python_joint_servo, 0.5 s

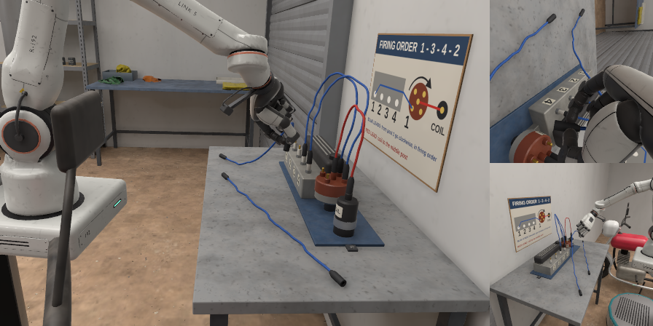R joints -11 8 113 -112 -48 37, 630 227 199, 69 9 -72, -34 91 -22, 0, tips 24 50 155, 31 79 156, 9 64 89, -14 62 79, -31 60 72. Torso joints 521. Base. Camera 582 -747 474, -7 94 -33, 99 9 4
arm.servo_j([-0.197, 0.137, 1.965, -1.961, -0.836, 0.644])
arm.gripper.move(0.000)
arm.move_thumb(0.024, 0.050, 0.155)
arm.move_index(0.031, 0.079, 0.156)
arm.move_middle(0.009, 0.064, 0.089)
arm.move_ring(-0.014, 0.062, 0.079)
arm.move_little(-0.031, 0.060, 0.072)
torso.move(0.521)
base.move(0.000, 0.000, 0.000)

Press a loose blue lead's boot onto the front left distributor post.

arm.servo_j([-0.215, 0.202, 2.068, -1.160, -0.641, -0.083])
arm.move_thumb(0.030, 0.069, 0.144)
arm.move_index(0.030, 0.063, 0.146)
arm.move_little(-0.030, 0.060, 0.072)
